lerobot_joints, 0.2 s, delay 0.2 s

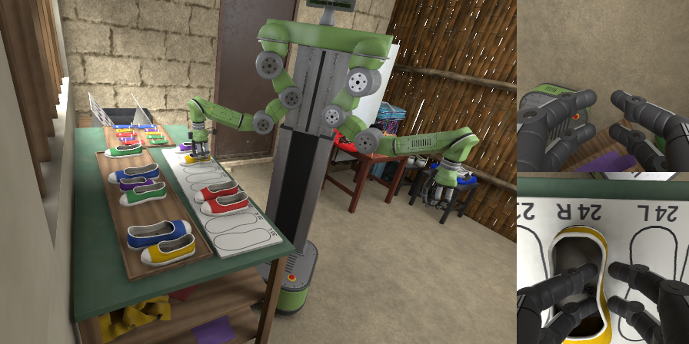R joints 67 -44 70 77 128 141 6, 193 -441 826, 0 11 -99, 61 79 9, 9, tips 19 -12 145, 18 13 146, -18 12 145, -18 -12 146. L joints 72 -24 81 59 114 155 -123, 200 564 930, 0 0 -100, 96 27 0, 12, tips 18 15 147, 18 -14 147, -18 -14 147, -18 14 147. Torso joints 711. Base. Camera 1307 214 1420, -85 -27 -44, -36 92 13
{"right_j1.pos": 67.5, "right_j2.pos": -43.9, "right_j3.pos": 69.8, "right_j4.pos": 77.5, "right_j5.pos": 128.0, "right_j6.pos": 140.8, "right_j7.pos": 6.5, "right_grip.pos": 7, "right_thumb_x.pos": 18.8, "right_thumb_y.pos": -11.7, "right_thumb_z.pos": 145.2, "right_index_x.pos": 18.4, "right_index_y.pos": 13.0, "right_index_z.pos": 145.9, "right_middle_x.pos": -18.4, "right_middle_y.pos": 11.5, "right_middle_z.pos": 145.3, "right_ring_x.pos": -18.4, "right_ring_y.pos": -12.0, "right_ring_z.pos": 145.6, "left_j1.pos": 71.9, "left_j2.pos": -23.6, "left_j3.pos": 80.6, "left_j4.pos": 58.8, "left_j5.pos": 113.6, "left_j6.pos": 155.2, "left_j7.pos": -122.8, "left_grip.pos": 10, "left_thumb_x.pos": 18.4, "left_thumb_y.pos": 14.6, "left_thumb_z.pos": 146.8, "left_index_x.pos": 18.4, "left_index_y.pos": -13.8, "left_index_z.pos": 146.6, "left_middle_x.pos": -18.4, "left_middle_y.pos": -14.2, "left_middle_z.pos": 146.7, "left_ring_x.pos": -18.4, "left_ring_y.pos": 14.2, "left_ring_z.pos": 146.7, "t1.pos": 710.9, "forward.pos": 0.0, "left.pos": 0.0, "turn_left.pos": 0.0}

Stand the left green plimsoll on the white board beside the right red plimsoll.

{"right_j1.pos": 66.2, "right_j2.pos": -49.5, "right_j3.pos": 78.4, "right_j4.pos": 80.6, "right_j5.pos": 121.8, "right_j6.pos": 146.7, "right_j7.pos": 2.8, "right_grip.pos": 10, "right_thumb_x.pos": 18.8, "right_thumb_y.pos": -13.7, "right_thumb_z.pos": 146.2, "right_index_x.pos": 18.4, "right_index_y.pos": 14.1, "right_index_z.pos": 146.9, "right_middle_x.pos": -18.4, "right_middle_y.pos": 13.9, "right_middle_z.pos": 146.4, "right_ring_x.pos": -18.4, "right_ring_y.pos": -13.5, "right_ring_z.pos": 146.3, "left_j1.pos": 71.9, "left_j2.pos": -23.7, "left_j3.pos": 80.6, "left_j4.pos": 58.8, "left_j5.pos": 113.5, "left_j6.pos": 155.2, "left_j7.pos": -122.8, "left_grip.pos": 10, "left_thumb_x.pos": 18.4, "left_thumb_y.pos": 14.6, "left_thumb_z.pos": 146.8, "left_index_x.pos": 18.4, "left_index_y.pos": -14.1, "left_index_z.pos": 146.8, "left_middle_x.pos": -18.4, "left_middle_y.pos": -14.5, "left_middle_z.pos": 146.8, "left_ring_x.pos": -18.4, "left_ring_y.pos": 14.6, "left_ring_z.pos": 146.8, "t1.pos": 710.9, "forward.pos": 0.1, "left.pos": 0.1, "turn_left.pos": 0.0}
